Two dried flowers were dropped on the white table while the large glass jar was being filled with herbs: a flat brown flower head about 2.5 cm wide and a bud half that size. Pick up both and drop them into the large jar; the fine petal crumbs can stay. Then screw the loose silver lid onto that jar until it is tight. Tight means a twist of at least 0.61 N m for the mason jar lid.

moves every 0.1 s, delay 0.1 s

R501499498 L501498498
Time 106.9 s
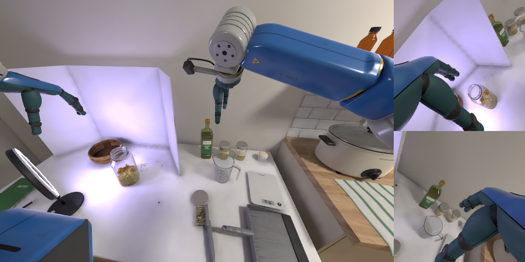C532 R517547352500600500524500597096t515488623i521606624m504606625e585522294 L400546335500600500476500403096t515512623i521394624m504394625e367553258

B501500503
B502501511
B504501522
B506502533
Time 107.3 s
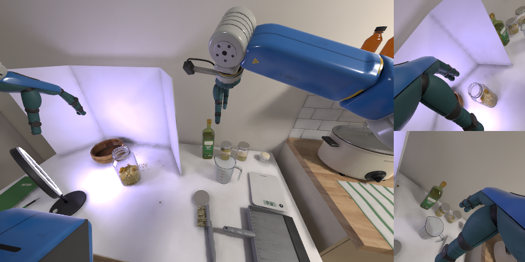C532 R517547352500600500524500597096t515488623i521606624m504606625e585522293 L400545335500600500476500403096t515512623i521394624m504394625e367553259

B508503543
B509504552
B510504560
B511504568
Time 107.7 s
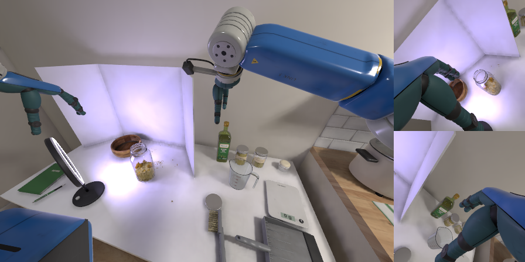C532 R517547352500600500524500597096t515488623i521606624m504606625e586522292 L399546335500600500476500403096t515512623i521394624m504394625e368553260

B513505573
B514506578
R501498499 B514506579
B514506582
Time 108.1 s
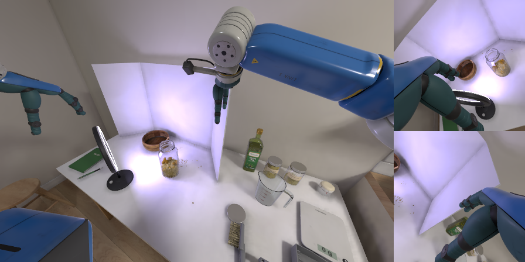C532 R517547352500600500524500597096t515488623i521606624m504606625e587522291 L400546335500600500476500403096t515512623i521394624m504394625e368553261

B514505580
B513505577
B513505573
B512505569
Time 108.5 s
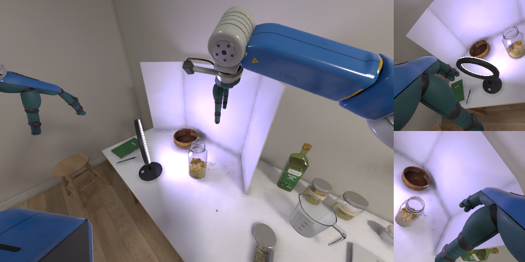C532 R517547352500600500524500597096t515488623i521606624m504606625e587521291 L400546335500600500476500403096t515512623i521394624m504394625e369553260

B511504562
B509504555
B508503546
B506502536
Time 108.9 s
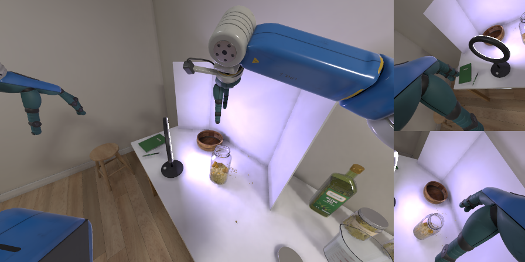C532 R517547352500600500524500597096t515488623i521606624m504606625e587522292 L400546335500600500476500403096t515512623i521394624m504394625e368553259

B504501525
B503501515
hold
hold
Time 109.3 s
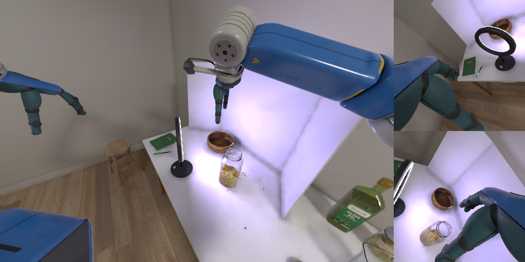C532 R517546352500600500524500597096t515488623i521606624m504606625e586522294 L400546335500600500476500403096t515512623i521394624m504394625e368553258

hold
hold
hold
hold
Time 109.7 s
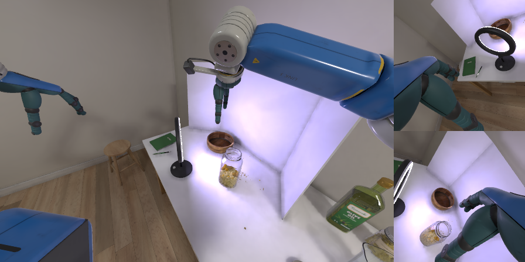C532 R517547352500600500524500597096t515488623i521606624m504606625e585522294 L400546335500600500476500403096t515512623i521394624m504394625e367553258

L500499499
hold
hold
hold
R501500498 L501500498
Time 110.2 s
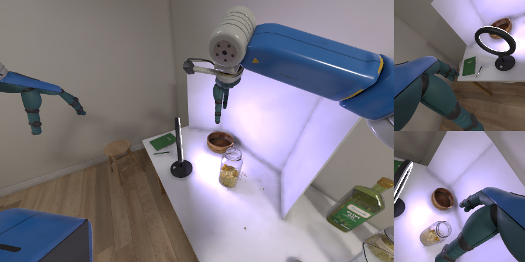C532 R517547352500600500524500597096t515488623i521606624m504606625e585522294 L400546335500600500476500403096t515512623i521394624m504394625e367553258

R501505498e499506501 L501504498e500506500
R501512499e499514501 L501512498e500513500
R501520499e499521501 L501520499e500521500
R501526499e499525501 L501526499e500525498
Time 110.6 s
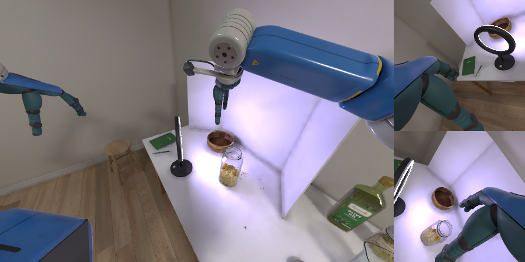C532 R517547353500600500524500597096t515488623i521606624m504606625e585521294 L400546335500600500476500403096t515512623i521394624m504394625e367553258

R501527498e499526501 L501526499e500526499
R501525498e499526501 L501525498e500526499
R501521498e498523501 L501521498e500524501
R501521498e498522501 L501520498e500522501
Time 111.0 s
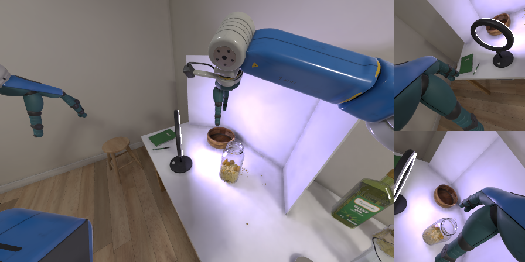C532 R517548352500600500524500597096t515488623i521606624m504606625e585521294 L400548335500600500476500403096t515512623i521394624m504394625e367553257

R501520498e498522500 L501520499e500521501
R501522499e498523500 L501521499e500523500
R501522499e498524501 L501522498e500524500
R501521499e498523501 L501521498e500523500
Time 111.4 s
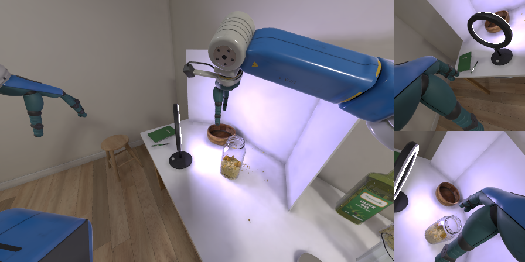C532 R517548352500600500524500597096t515488623i521606624m504606625e585521294 L400547335500600500476500403096t515512623i521394624m504394625e367553257

R501518498e498522501 L501518498e500521501
R501513498e497518500 L501512499e501516503
hold
hold
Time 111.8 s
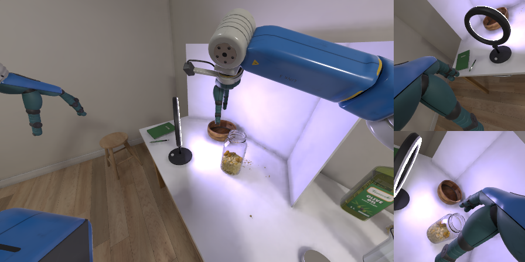C532 R517547352500600500524500597096t515488623i521606624m504606625e585521294 L400546335500600500476500403096t515512623i521394624m504394625e367553258

hold
hold
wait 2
Rm500498500
Ri498500500m500481499
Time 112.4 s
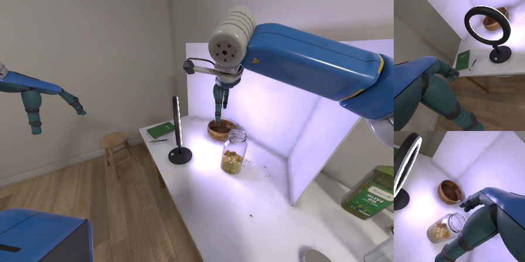C532 R517546352500600500524500597096t515488623i521606624m504606625e585522294 L400546335500600500476500403096t515512623i521394624m504394625e367553258

Ri496500500m500456485
Ri495500500m501445462
Rm502459456
Ri498500500
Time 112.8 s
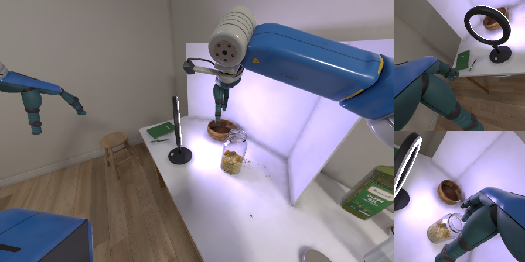C532 R517547352500600500524500597081t515488623i518606624m504562610e585522294 L400546335500600500476500403096t515512623i521394624m504394625e367553258

Rm501496487
Rm501498493
Rt500501500i499499500m500500495
R501498496500503500500t500511501i499489501
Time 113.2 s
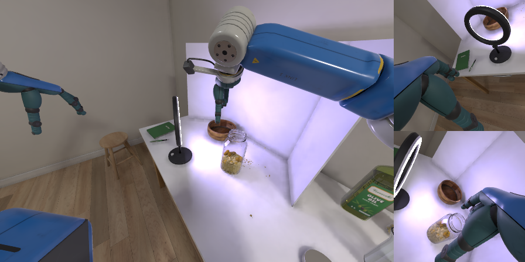C532 R517547352500600500524500597072t515488623i516605624m506544578e585522294 L400546335500600500476500403096t515512623i521394624m504394625e367553258

R502498492500507500500t500514501e497493498
R503498488500511500500t500514499i500486496e496486495
R504498485500515500500t500511493i500487489e496480492
R505497483501517500500t500513485i501486483e494477491
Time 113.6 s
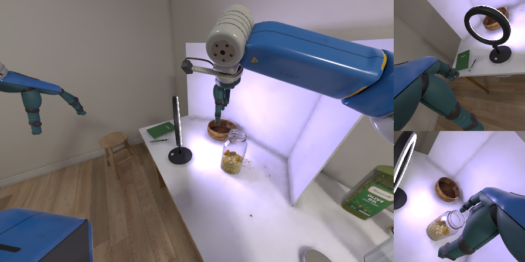C532 R518546350500600500532500595052t515501624i515592624m506544575e584519293 L400546335500600500476500403096t515512623i521394624m504394625e367553258

R505497482500519500500t500511485i501489487e492476490
R505498481500520500500t501511489i502490493e490477490
R505498481500521500500t501510495i501490499e489477490
R506499481500521500500t501508498e489478490
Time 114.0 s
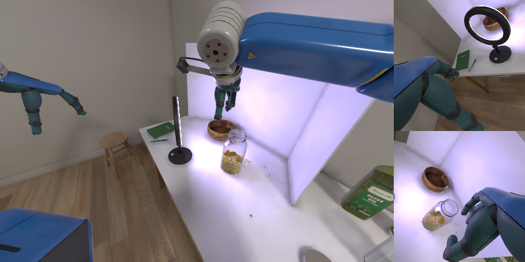C532 R519546344500600500554500584028t516516609i516575608m506544574e582510289 L400546335500600500476500403096t515512623i521394624m504394625e367553258

R507501481500521500500t501509499i500495500e489480490
R507504482500520500500t500502500i500498499e489482490
R508506484500520500500t500503498i501492496m500500498e489484491
R508509485500520500500t501500500i500497500m501500500e489485492
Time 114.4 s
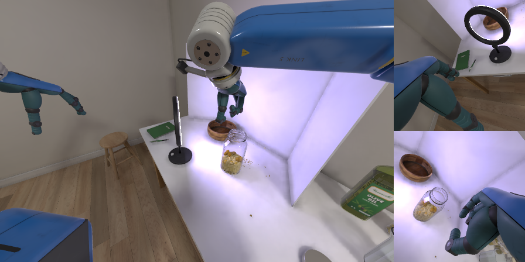C532 R522547338500600500575500566014t517526607i517568608m506544574e579502285 L400546335500600500476500403096t515512623i521394624m504394625e367553258

R509512486500520500500t501502500i500499501e489487493
R513522485500514500500t500502499i500498500m500500501e495487490
R519535482t500509497i501492496m500500497e504488487
R523546481t500502499i500498499m499500500e513496491
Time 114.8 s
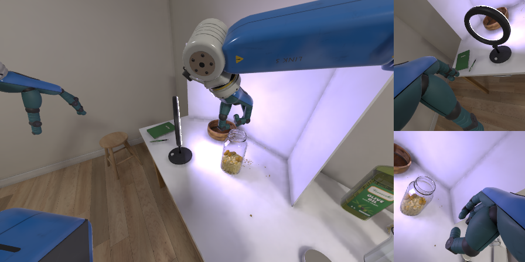C532 R525553333500600501589500545011t518528606i518564607m507544574e576497281 L400546335500600500476500403096t515512623i521394624m504394625e368553258

R524550484t500499502i499504502m500500501e517508500
R524552487t500496502e517516506
R524553489499499500500m500500501e516518509 L501499499
R522552490t500499500i500501500
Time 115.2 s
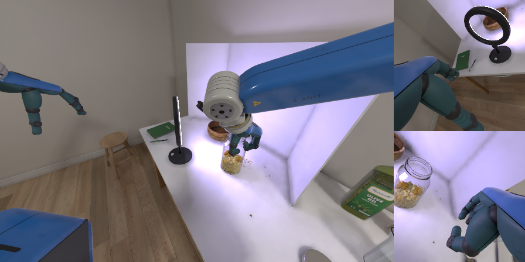C532 R534572327500600500590500544009t517530606i518564608m506544574e582498280 L400546335500600500476500403096t515512623i521394624m504394625e367553258

R522553489500499500500
R523553488e517528512
R523552489500499500500e517530512
R523552489500499500500e514530512
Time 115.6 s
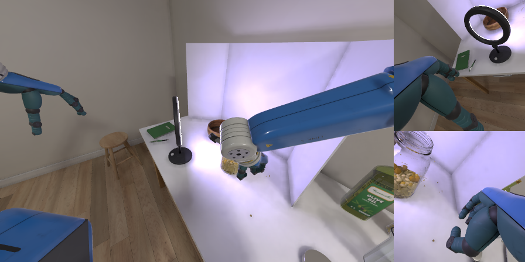C532 R543593323500600500589500545011t517529606i518565608m506543574e588506284 L400546335500600500476500403096t515512623i521394624m504394625e367553258

R522553489e512528511
R520552490501499500500
R517552491
R512548494500499500500
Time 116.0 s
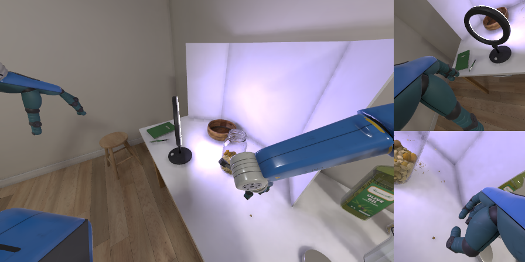C532 R551614319500600500589500546011t517529606i518565608m506543574e593518288 L400546335500600500476500403096t515512623i521394624m504394625e367553258

R508544496500499500500
R504535498
R501528498
R500517499
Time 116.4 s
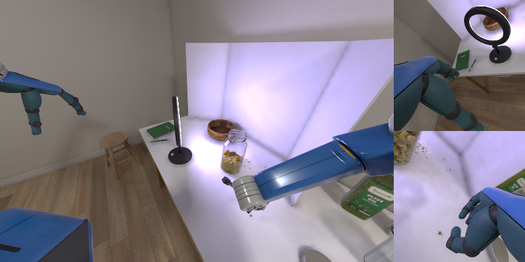C532 R554632318500600500588500547011t517529606i518565608m506543574e593530293 L400546335500600500476500403096t515512623i521394624m504394625e367553258

R500508499
hold
hold
R501498499
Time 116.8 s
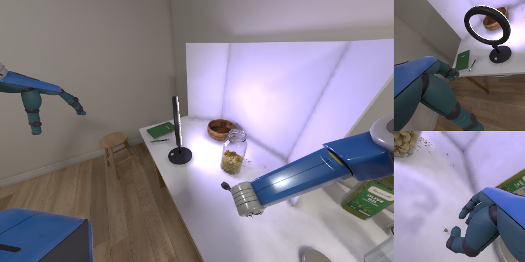C532 R554637318500600500588500547011t517529606i518565608m506543574e592534295 L400546335500600500476500403096t515512623i521394624m504394625e367553258

hold
R501498499
R501497498
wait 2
R501498499
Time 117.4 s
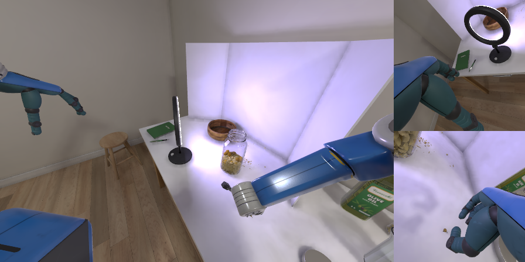C532 R554636318500600500588500547011t517529606i518565608m506543574e593533295 L400546335500600500476500403096t515512623i521394624m504394625e367553258

hold
hold
R501507499
R501515498
R501522498
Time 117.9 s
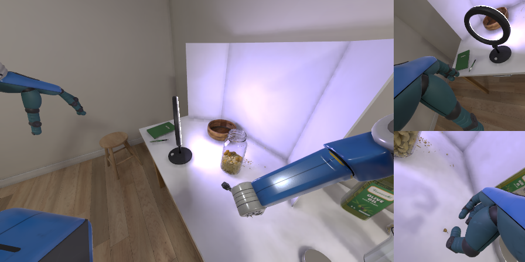C532 R555638318500600500588500547011t517529606i518565608m506543574e593534295 L400546335500600500476500403096t515512623i521394624m504394625e367553258

R501522498
R500518498
R499513498
R499506498
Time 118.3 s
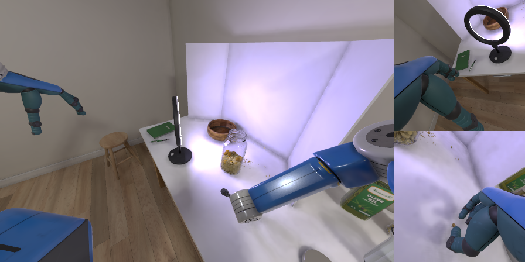C532 R555646317500600500588500547011t517529606i518565608m506543574e591540297 L400546335500600500476500403096t515512623i521394624m504394625e367553258

hold
R501499499
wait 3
R501502500
R502504500
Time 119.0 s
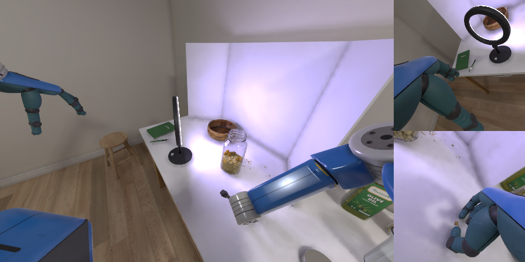C532 R554647317500600500588500547011t517529606i518565608m506543574e591542297 L400546335500600500476500403096t515512623i521394624m504394625e367553258

R502504500500499501500
R501501499
hold
R501500499500500500500
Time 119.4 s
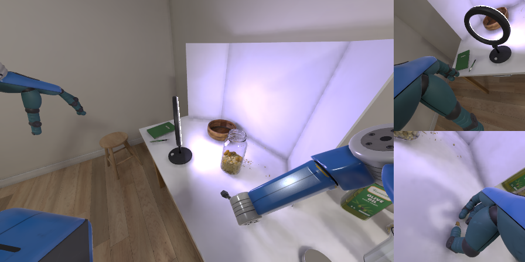C532 R555648318500600500588500548010t517529606i518565607m506543574e591543297 L400546335500600500476500403096t515512623i521394624m504394625e367553258

Rt500505500i500496501
hold
Ri500496501
Ri500496500
Rt500501500i500495500
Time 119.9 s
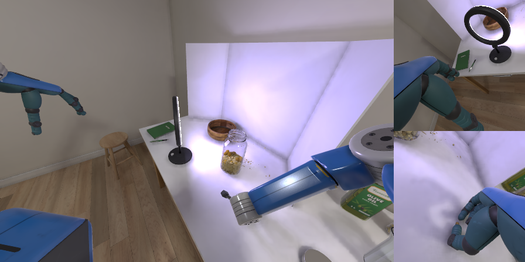C532 R555648318500600500588500548004t518533606i518561607m506543574e591543297 L400546335500600500476500403096t515512623i521394624m504394625e367553258

Rt500502500
Rt500503500i500496501
Rt500503500i500496501
Rt500503500i500496501
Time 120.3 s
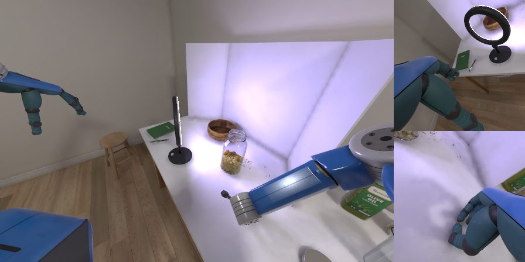C532 R555648318500600500588500548000t517536606i519556607m506543574e591543297 L400546335500600500476500403096t515512623i521394624m504394625e367553258

Rt500503500i500495500
hold
R499501498t500499499i500499499
Rt500500498i500499499m500500498
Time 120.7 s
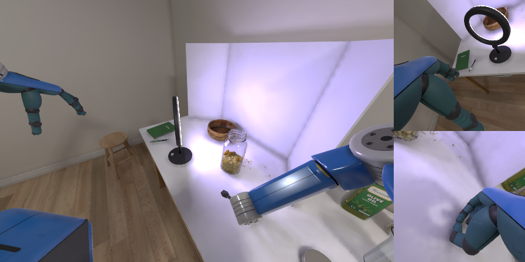C532 R555648318500600500588500548000t517537607i519553608m506543574e591543297 L400546335500600500476500403096t515512623i521394624m504394625e367553258

Rm500500497
Rt500502499i500498500m500500497
Rm500500497
Rm500500497
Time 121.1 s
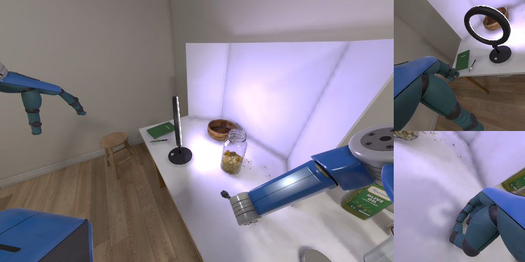C532 R555648318500600500588500548000t517537606i519553607m506543571e591543297 L400546335500600500476500403096t515512623i521394624m504394625e367553258

hold
R500498499500499500500
R500494499500498500500e498493500
R500486499500496500500
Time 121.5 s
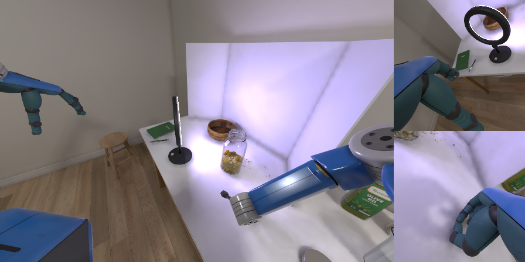C532 R555648317500600500587500548000t517537606i519553608m506544569e591543297 L400546335500600500476500403096t515512623i521394624m504394625e367553258

R501477499500495500500
R500469500500493500500
R500462503500490500500
R499456508500488500500
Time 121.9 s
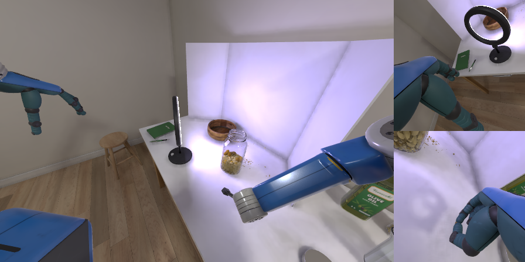C532 R555639318500600500583500555000t517537606i519553608m506544569e592536295 L400546335500600500476500403096t515512623i521394624m504394625e367553258

R499452515500486500500
R498449521500485500500
R497449524500485500500e507463477
R497448526500485500500
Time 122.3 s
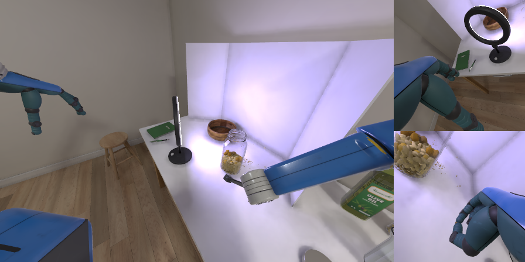C532 R554621324500600500572500570000t517537606i519553608m506544569e597522288 L400546335500600500476500403096t515512623i521394624m504394625e367553258

R497448527500485500500
R497449526500485500500
R497450526500485500500
R497449527500485500500
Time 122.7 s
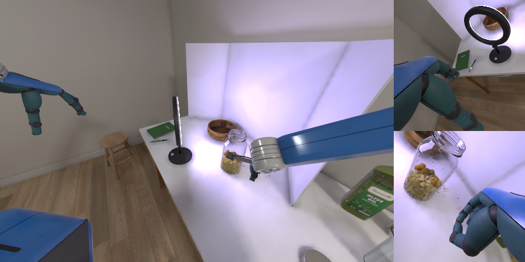C532 R552601335500600500556500583000t517537606i519553608m506544569e600510279 L400546335500600500476500403096t515512623i521394624m504394625e367553258

R497449528501485500500e503485484
R496454531501485500500e499490491
R495461538500484500500e496496500
R495473546500484500500e492504511
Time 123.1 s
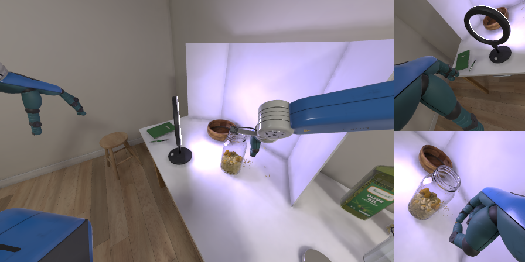C532 R550583347500600500538500592000t517537606i519553608m506544569e601504273 L400546335500600500476500403096t515512623i521394624m504394625e367553258

R495485552500485500500
R495496553500485500500
R495500553501485500500
R496506546501487500500
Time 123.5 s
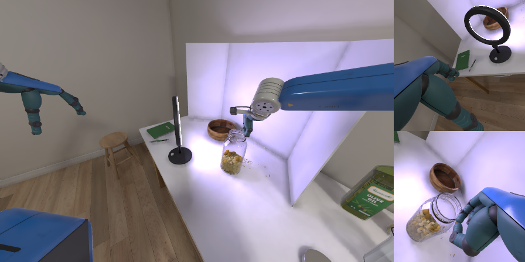C532 R547578367500600499518501598000t517537606i519553608m506544569e597508279 L400546335500600500476500403096t515512623i521394624m504394625e367553258

R497512537501491500500
R498518523501495500500
R499520510
R500516501
